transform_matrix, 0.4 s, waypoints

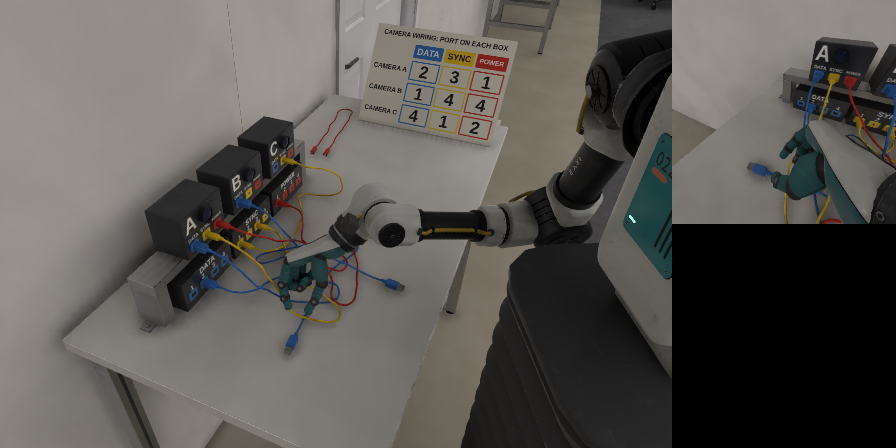R 442 -263 59, 17 52 -84, 95 -31 0, 11, tips 15 28 124, 15 65 125, 7 44 74, -10 41 66, -21 39 59. Base. Camera 398 350 722, -3 -79 -62, -100 3 1
matrix: 0.264 0.949 0.171 0.442 0.793 -0.315 0.521 -0.263 0.548 -0.002 -0.836 0.059; gripper: 0.011; thumb: 0.015 0.028 0.124; index: 0.015 0.065 0.125; middle: 0.007 0.044 0.074; ring: -0.010 0.041 0.066; little: -0.021 0.039 0.059
base: 0.000 0.000 0.000

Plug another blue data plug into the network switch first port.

matrix: 0.269 0.948 0.172 0.452 0.792 -0.319 0.520 -0.230 0.548 -0.004 -0.837 0.022; thumb: 0.015 0.029 0.125; middle: 0.006 0.044 0.074; ring: -0.010 0.041 0.064; little: -0.021 0.040 0.058
